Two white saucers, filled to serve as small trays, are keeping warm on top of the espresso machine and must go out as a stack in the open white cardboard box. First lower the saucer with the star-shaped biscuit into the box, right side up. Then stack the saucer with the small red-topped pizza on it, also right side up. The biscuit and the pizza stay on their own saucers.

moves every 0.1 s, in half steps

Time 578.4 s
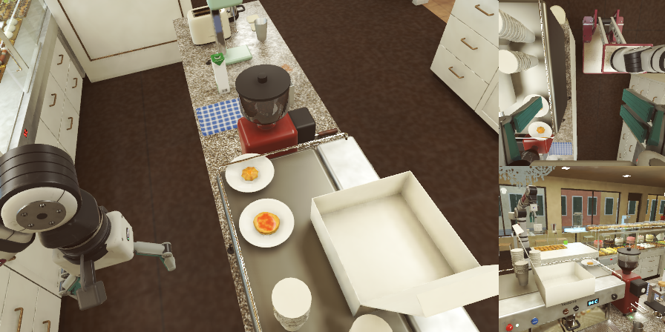C551 R435625299499600499404499474120e368606264

R500498500500500500497
R502500504500506500500
R506502512500514500495
R510504522500524502500
R512506530500532502495
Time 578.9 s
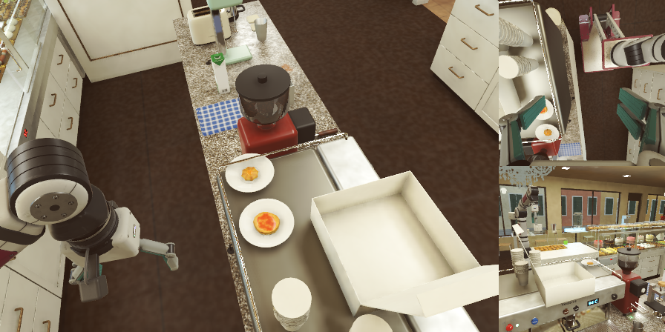C551 R437626302499600499401499487110e369606265

R514508534500534502500
R514508534502534502496
R514508534502536504500
R514508532500536504495
R514510532500536502500
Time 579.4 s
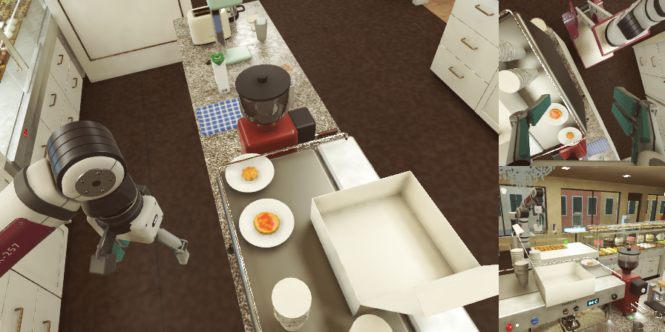C551 R441629311496600500402496521099e376606269

R514510534502536502494
R514510536502534504500
R514512536502534504494
R514514536504536504500
R514516536504536506492
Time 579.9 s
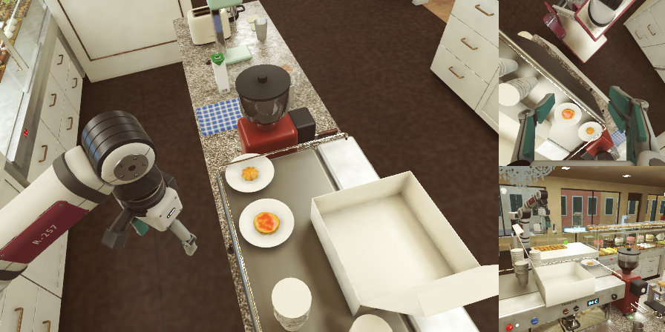C551 R445633321493600504415492553085e382607274

R516518540506534508500
R518522540506534506492
R518526542508534506500
R518528544510534508490
R518530546510534508500
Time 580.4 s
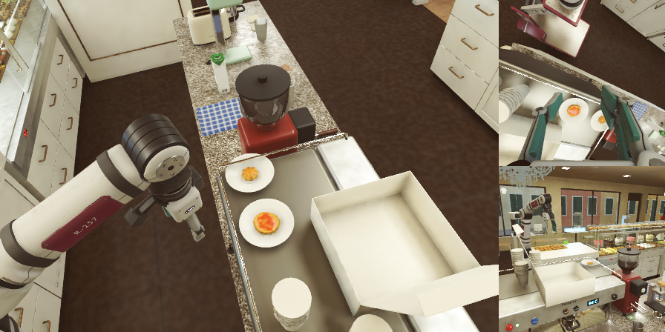C551 R451640333489598513438483576064e388608278

R520534548512532508488
R520536548514532508500
R522540550516532508488
R522544552518530508500
R522546552518530506489
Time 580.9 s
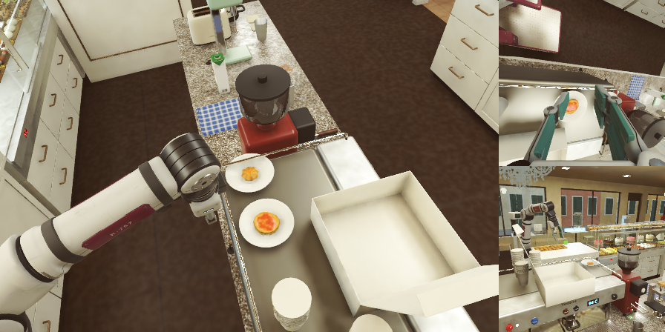C551 R457652347488595530465467588040e392609281

R523548554518530506500
R523548554520530506491
R525552554522530504500
R525556556522528502496
R525562556522524502500
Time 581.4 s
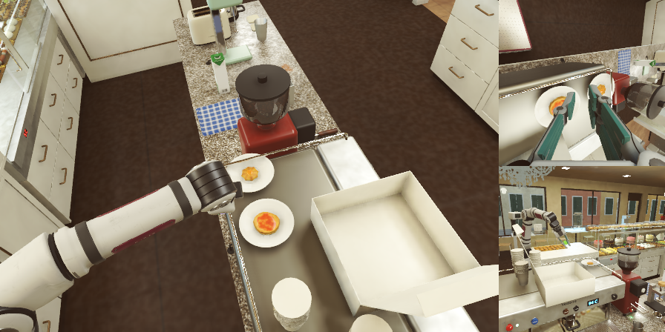C551 R464668362494587549492450586022e394610283

R525566554522520500500
R522568552522518498500
R520566548522514498500
R520566544522512498500e530510508
R520562542520510498500
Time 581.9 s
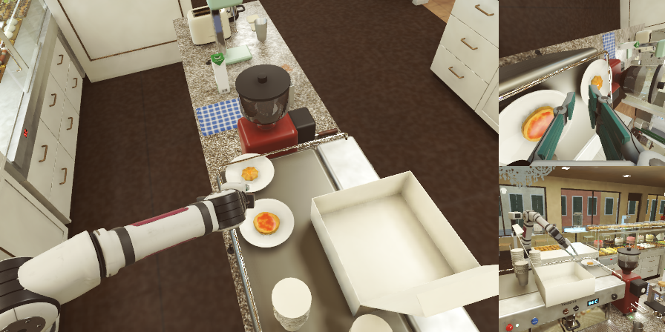C551 R470687376502575566504434575022e400613287

R514546532516508498500
R508530522510506498500
R504514510
R500504504502500498500
hold
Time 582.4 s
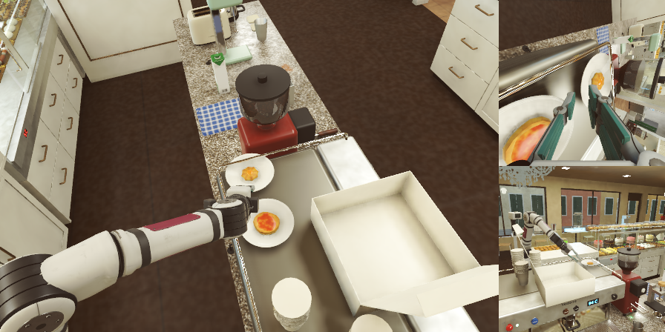C551 R472693380505571570506430571022e404615289

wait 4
R498496498
R498494498
hold
hold
R498498500
R498502504
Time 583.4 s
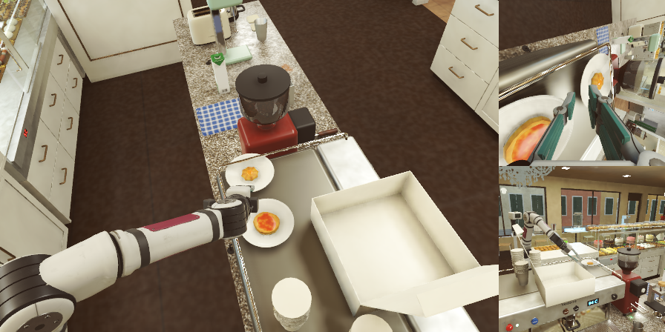C551 R472693380506571570506430571022e404614288

R496506510
R496512518
R498518524
R500522526
R500522524
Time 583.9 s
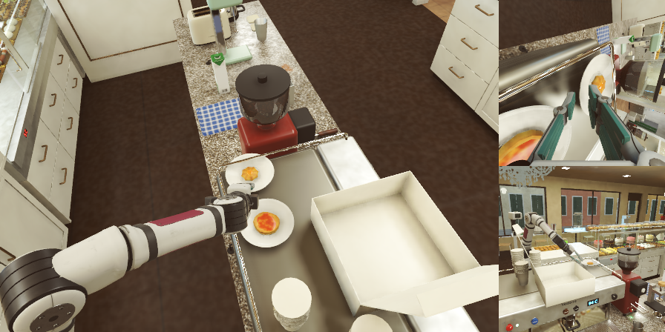C551 R472698385505571570506430571022e407616292

R500518522
R500510520
R500502514
R500502512
R500502508
